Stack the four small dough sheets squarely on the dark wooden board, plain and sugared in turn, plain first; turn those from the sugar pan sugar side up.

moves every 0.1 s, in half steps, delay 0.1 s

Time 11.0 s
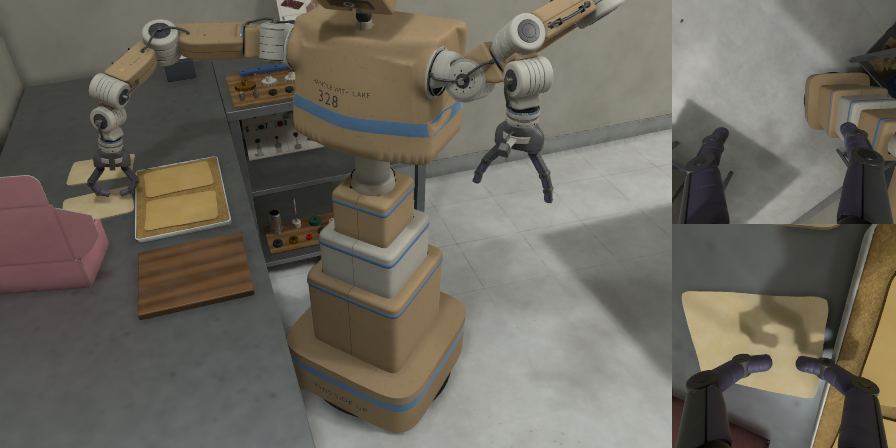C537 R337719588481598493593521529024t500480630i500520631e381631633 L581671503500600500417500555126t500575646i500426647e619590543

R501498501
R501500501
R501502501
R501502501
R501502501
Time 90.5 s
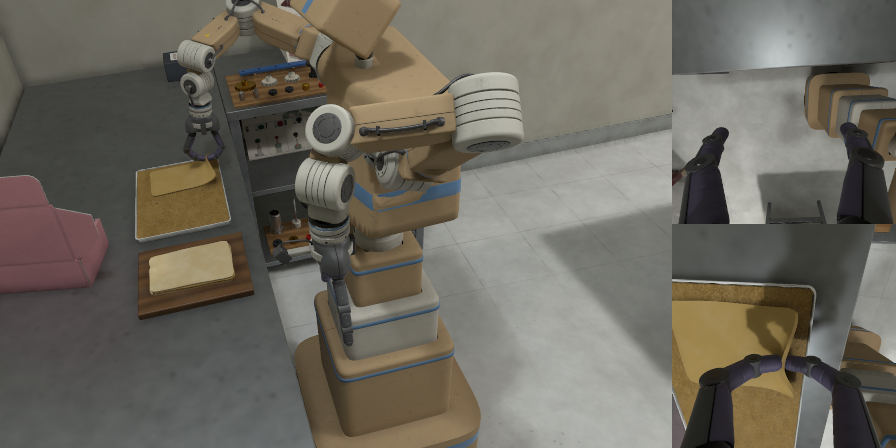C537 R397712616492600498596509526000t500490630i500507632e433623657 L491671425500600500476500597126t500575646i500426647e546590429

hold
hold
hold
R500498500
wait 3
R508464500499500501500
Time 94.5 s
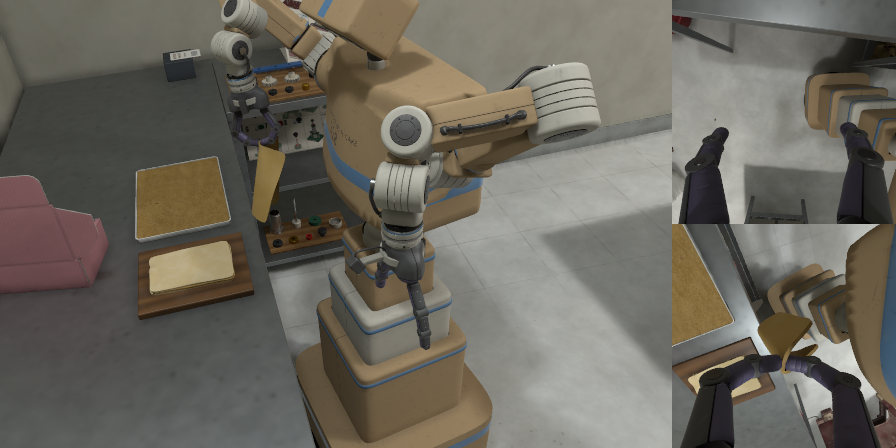C537 R449667551513599499599487490000t500490630i500507632e434587609 L521671421500600500459500591126t500575646i500426647e574590434

B494504529
B498502513
B499503514
B498505529
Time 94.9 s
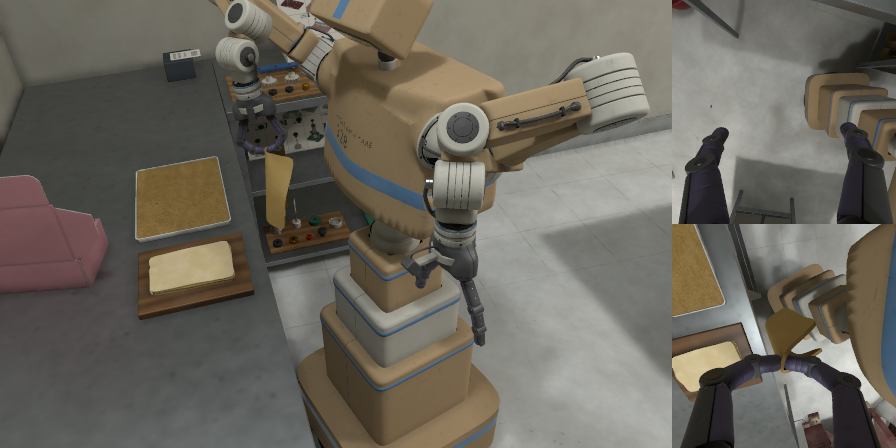C537 R453667544513599500599487500000t500490630i500507632e432588599 L536671421500600500450500587126t500575646i500426647e587590439

B496508546
B495510557
B495510561
B495510558
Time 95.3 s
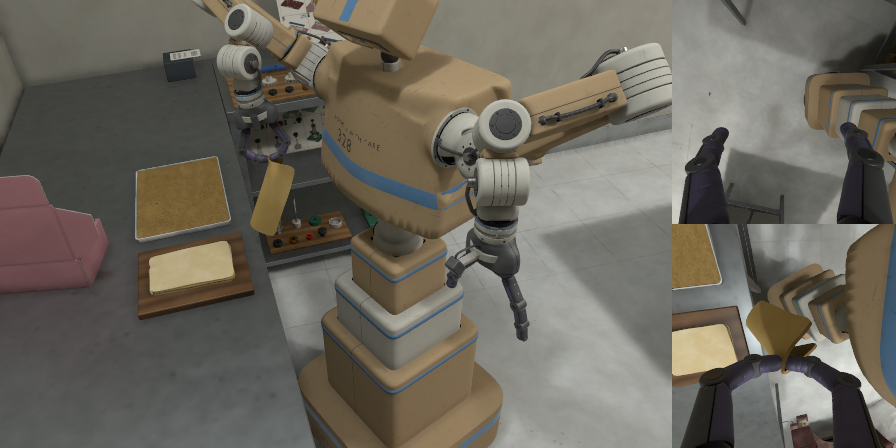C537 R456667533513599502598486512000t500490630i500507631e429587586 L555671421500600500440500580126t500575646i500426647e603590446

B496508546
B497505532
hold
hold
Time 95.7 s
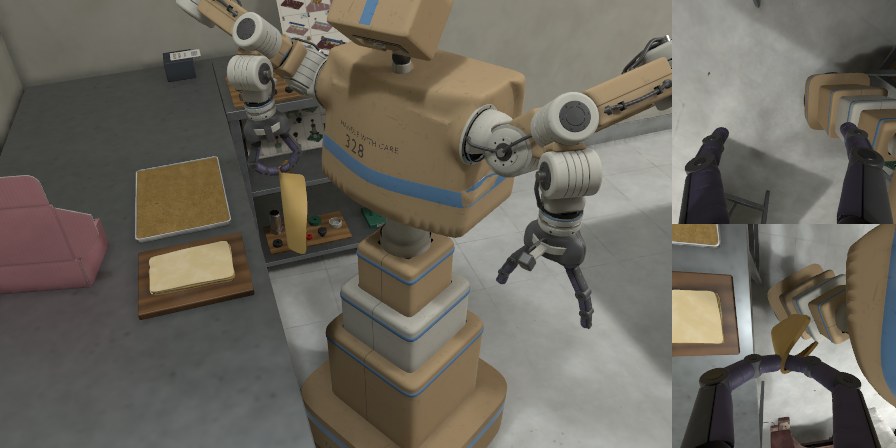C537 R462667521513599504596486526000t500490630i500507631e427587570 L575671424500600500429500571126t500575646i500426647e620590456

hold
hold
hold
hold
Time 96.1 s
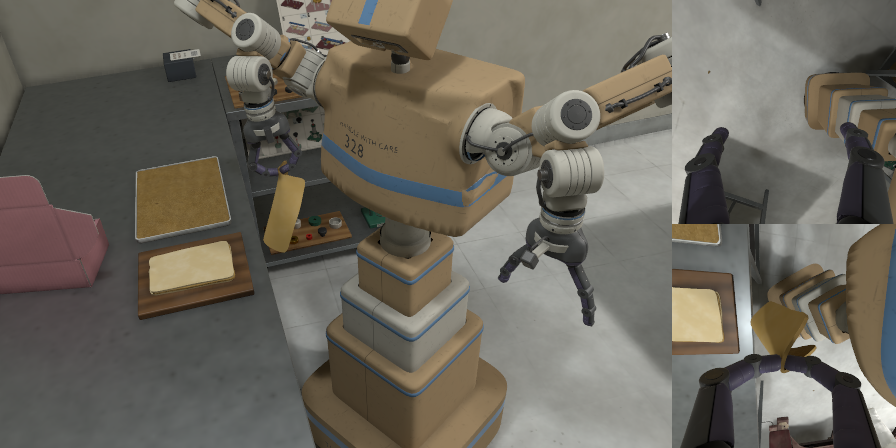C537 R462667521513599504596486526000t500490630i500507631e428587569 L575671425500600500429500570126t500575646i500426647e620590456

hold
hold
hold
hold
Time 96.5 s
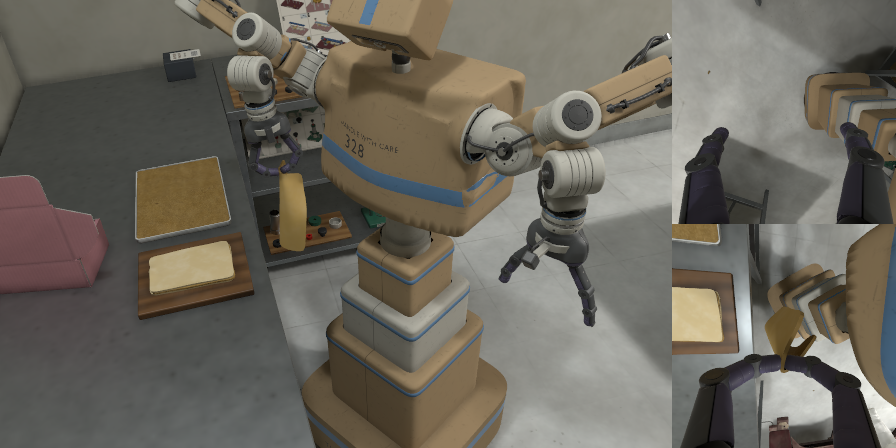C537 R462667521513599504596486526000t500490630i500507631e428587569 L576671425500600500429500570126t500575646i500426647e620590456

hold
R500502503
R495532506
R488564508499502499500
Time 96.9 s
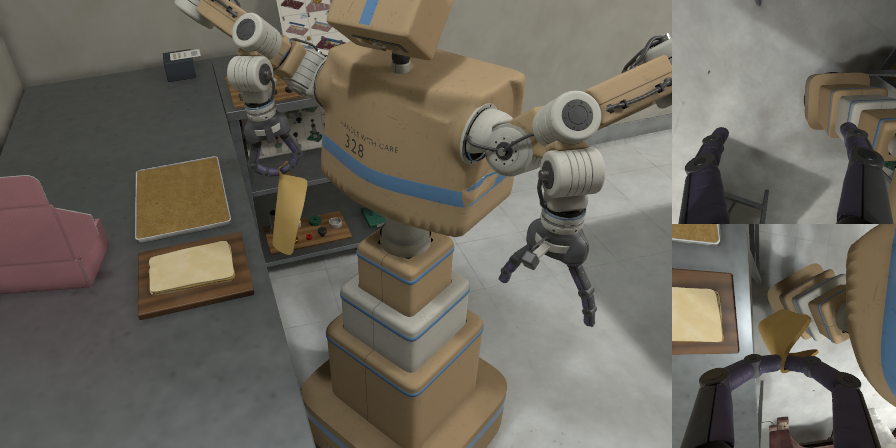C537 R462668521513599504596486526000t500490630i500507631e427588569 L576671425500600500429500570126t500575646i500426647e620590456

R479582505
R473582500
R457570491
R437550486e483530492
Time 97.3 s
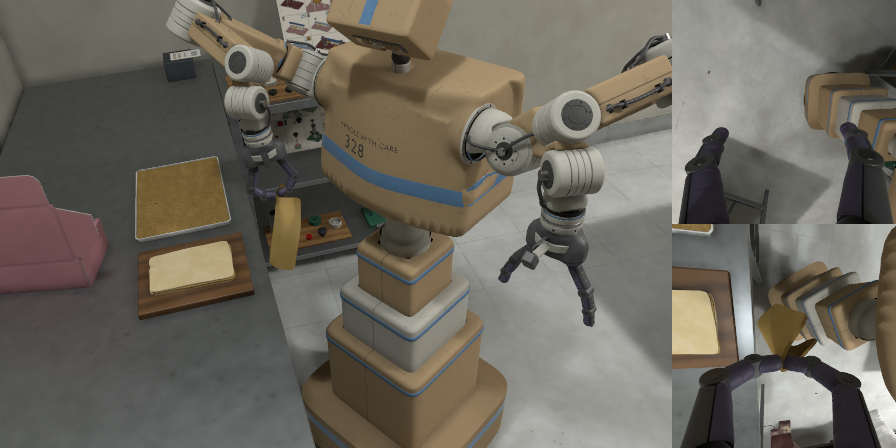C537 R458684521514599504596486525000t500490630i500507631e421597565 L575671425500600500429500570126t500575646i500426647e620590456

R421524482499500504500
R416504480497500506500
R414496478496500507500
R413494480498500509500
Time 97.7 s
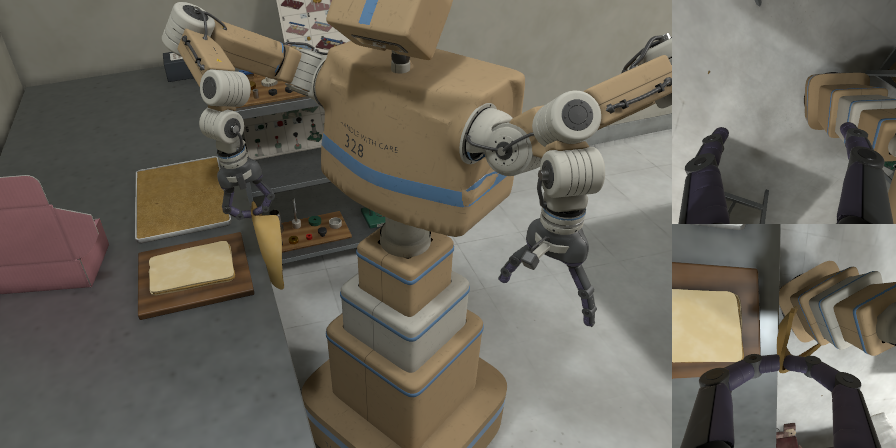C537 R442691517513599503596487525000t500490630i500507631e418602565 L576671425500600500429500570126t500575646i500426647e620590456

R414494481499500507500
R414494478497500506500
R413496477496500507500
R416500480498500509500
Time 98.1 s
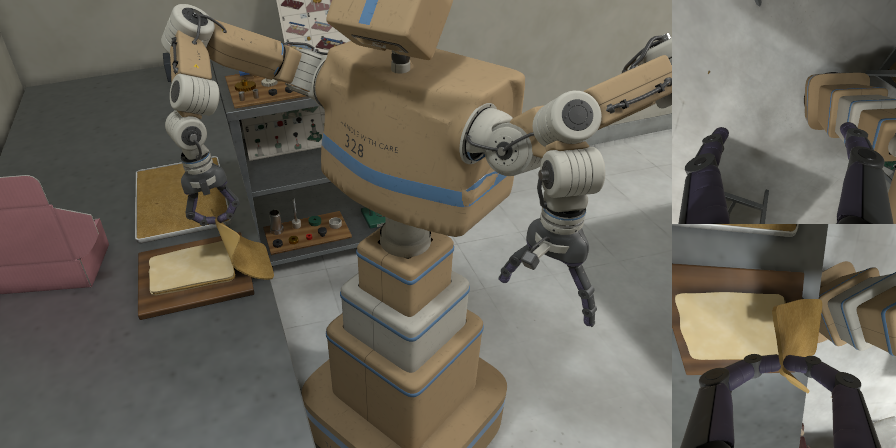C537 R423691512509600502596491525000t500490630i500507631e418603563 L576671424500600500429500570126t500575646i500426647e620590456

R416512480
R416528480
R423542481e497554456
R431552483e495566455
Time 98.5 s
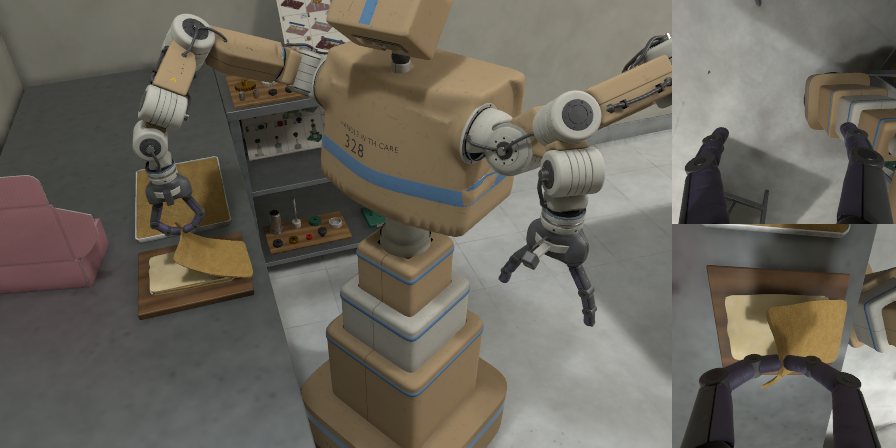C537 R404694507506600502596494526000t500490630i500507631e418607557 L576671425500600500429500570126t500575646i500426647e620590456

R440558486e501572452
R449556488e506568454
R460550490e511560458
R470542494e517556464
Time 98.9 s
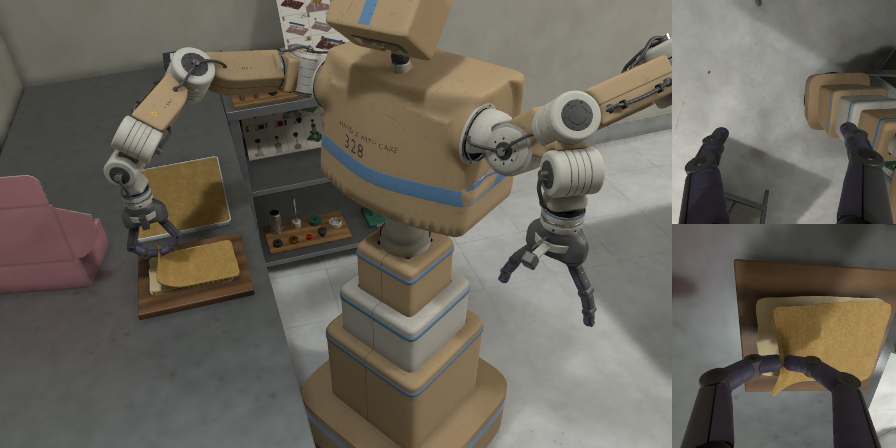C537 R391707504506600502596494526000t500490630i500507631e418621547 L576671425500600500429500570126t500575646i500426647e620590456

R483528498e513544474
R492518500e508526485
R496510502
R499504504
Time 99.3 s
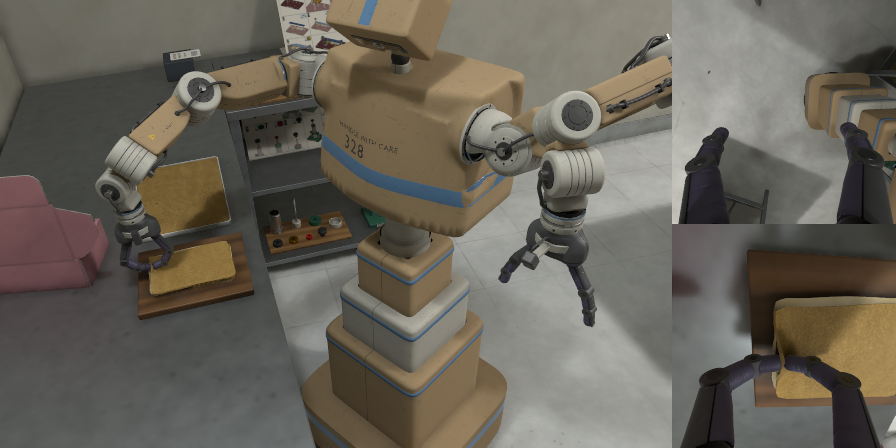C537 R386714503505600501596494526000t500490630i500507631e420630542 L576671424500600500429500570126t500575646i500426647e620590456

hold
R502498504
hold
hold
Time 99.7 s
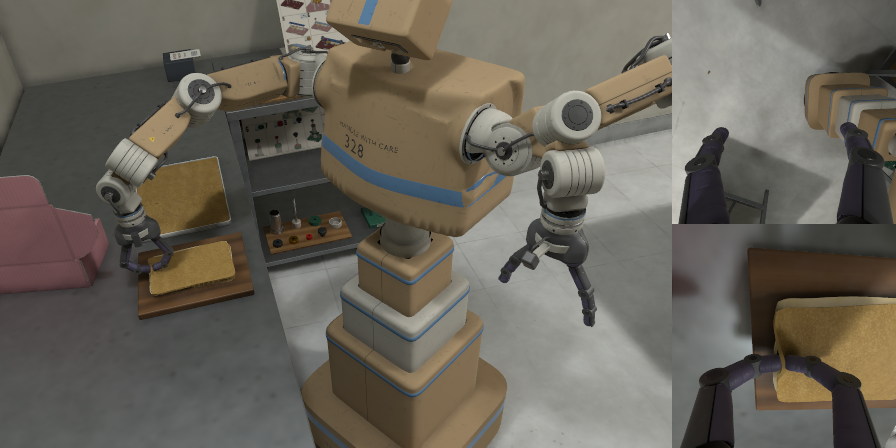C537 R386715502505600501597495526000t500490630i500507631e420631542 L576671424500600500429500570126t500575646i500426647e620590456

hold
hold
hold
R502498507
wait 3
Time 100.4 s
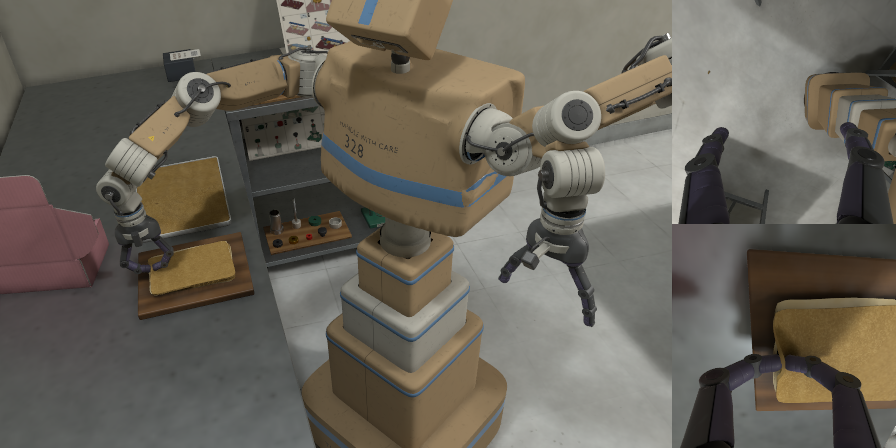C537 R386715503505600501597495525000t500490630i500507631e420630542 L576671425500600500429500570126t500575646i500426647e620590456

R506500503499500504500t500506496i500490493
R507500501499500507500t500500498i500498497
R504500504498502511500t500493500i500508499
R502500504496500513500t500491500i500511500
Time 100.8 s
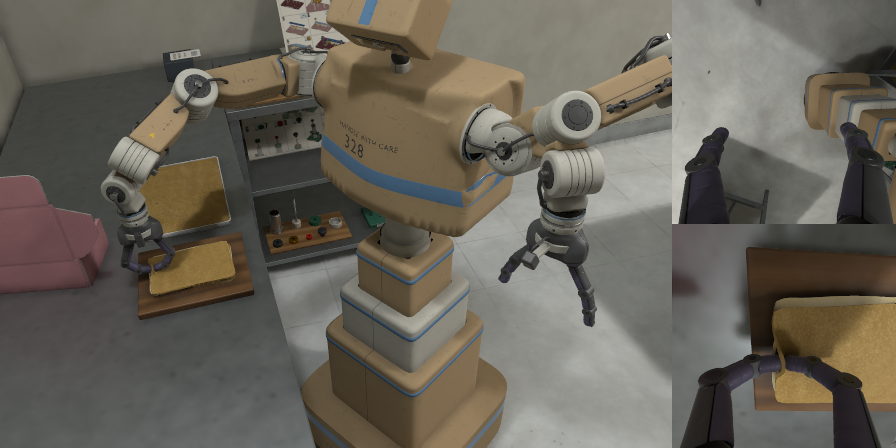C537 R386715502501600501597499525002t500489630i500508631e419629544 L576671425500600500429500570126t500575646i500426647e620590456

R497498503496500513500t500492500i500511500
R494496500496500513500t500496500i500506500
R486496498493500513500t500499500
R480498498495500512500
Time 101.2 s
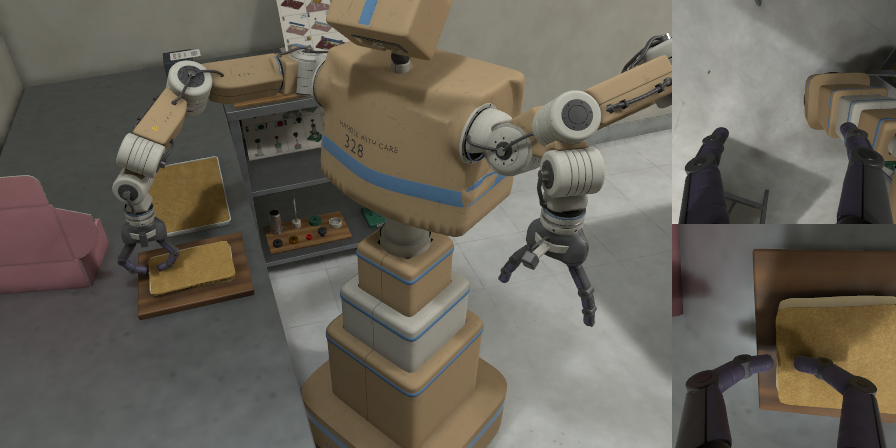C537 R385715502491600498596509525021t500481630i500518630e416627549 L576671425500600500429500570126t500575646i500426647e620590456

R479498497498500511500t500501500
R479498497498500511500t500499500i500502500
R480496498498500509500
R486490501
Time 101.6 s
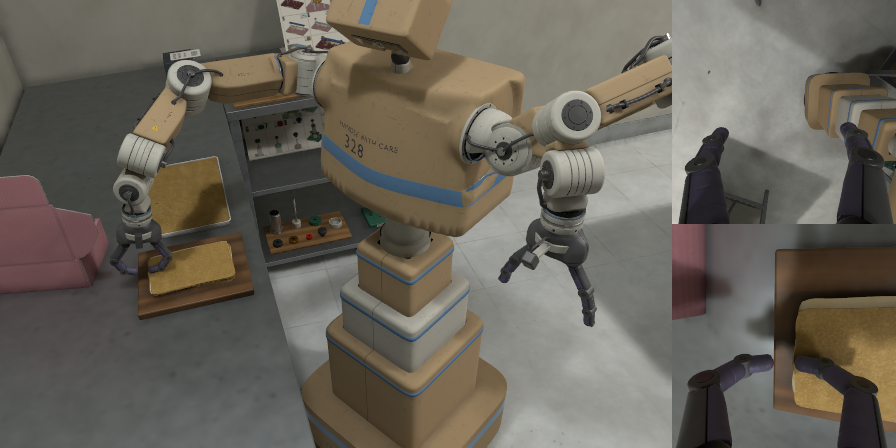C537 R380715501483598496595518525022t500481630i500519630e415627550 L576671424500600500429500570126t500575646i500426647e620590456

R496474502499500501500t500499500
R510458504t500494500i500505500
R527450509t500485503i500515504
R542450517501500496500t500495500i500505500
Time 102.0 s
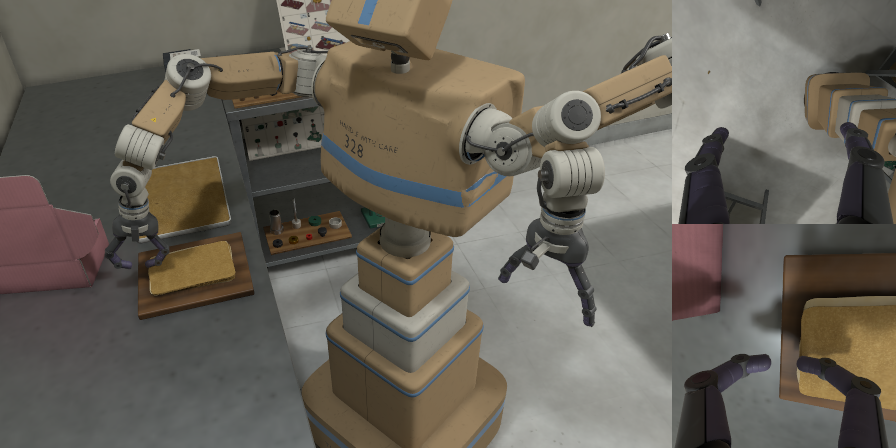C537 R380709501482598495595519525029t500477630i500522631e415624551 L576671424500600500429500570126t500575646i500426647e620590456

R553446519503500494500t500492503i500513507
R559442519501500493500t500492509i500514513
R565440521501500493500t500487513i500513512e508452521
R567438521502500491500e516442518
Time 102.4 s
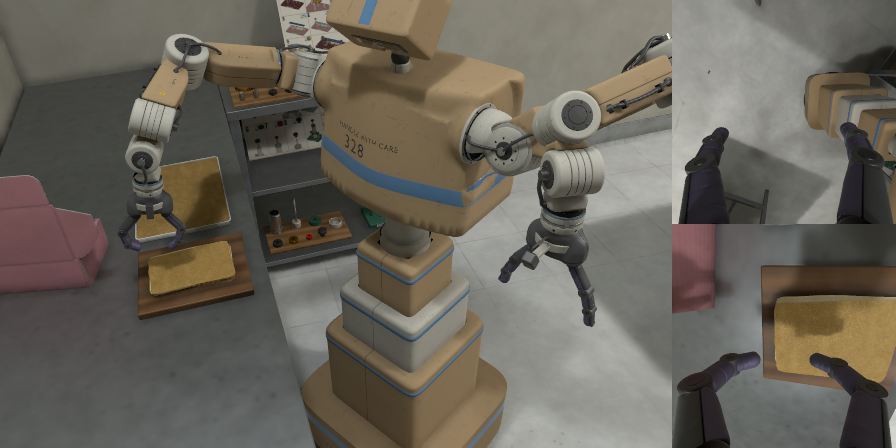C537 R391697504485599495596516525059t500464638i500540642e414615557 L576671425500600501429500570126t500575646i500426647e620590456

R569436522504500493500e522442515
R565440521504500493500e522448515
R556450519502500491500e522456512
R544460514t500499500e519466509
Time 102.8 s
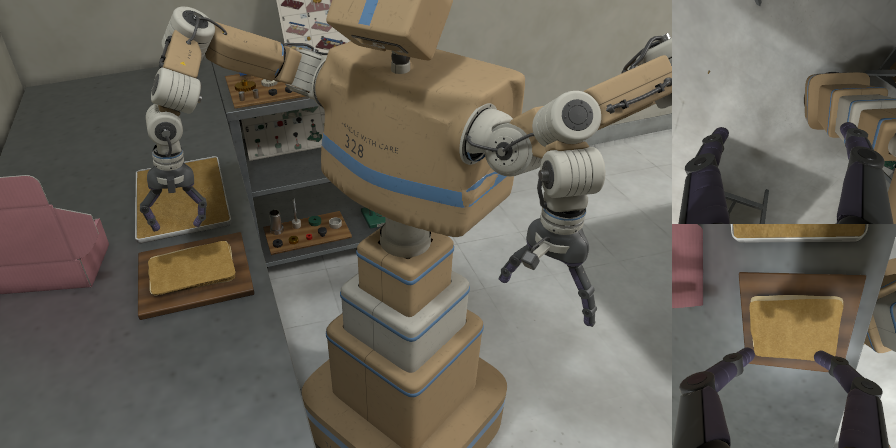C537 R406684508489599497596511525069t500457645i500543645e418603562 L576671425500600501429500570126t500575646i500426647e620590456

R524478509
hold
hold
hold
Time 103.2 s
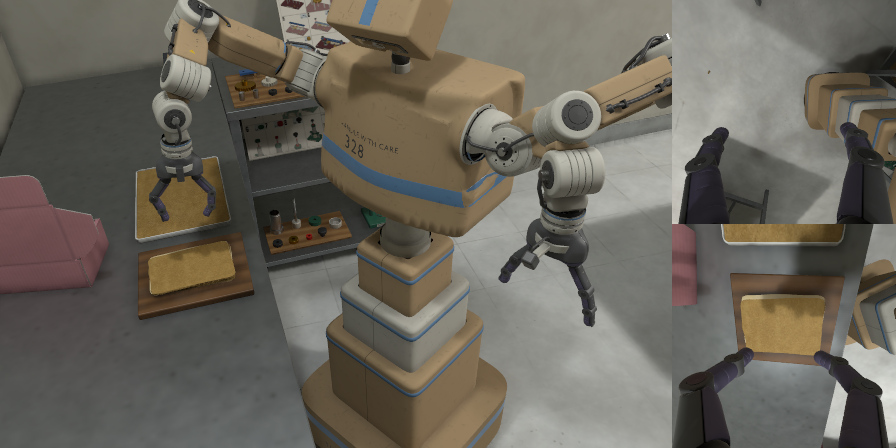C537 R410681509491600497596510525070t500457645i500543645e420598564 L576671425500600500429500570126t500575646i500426647e620590456

hold
hold
hold
hold
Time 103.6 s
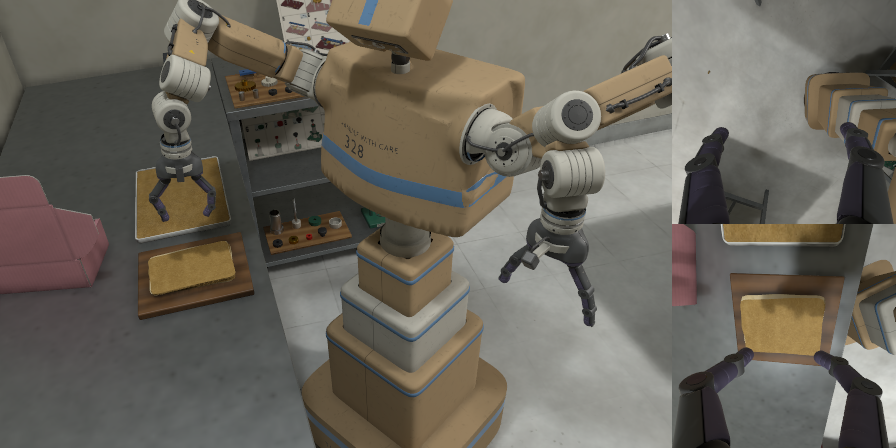C537 R410681509491600498596509525070t500457645i500543645e420598564 L576671425500600500429500570126t500575646i500426647e620590456

hold
hold
hold
hold
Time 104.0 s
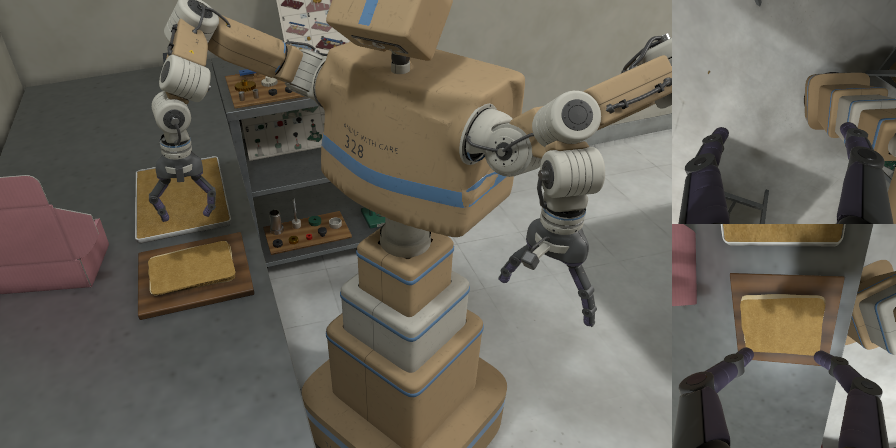C537 R410681509491600498596509525070t500457645i500543645e420598564 L576671425500600500429500570126t500575646i500426647e620590456

done
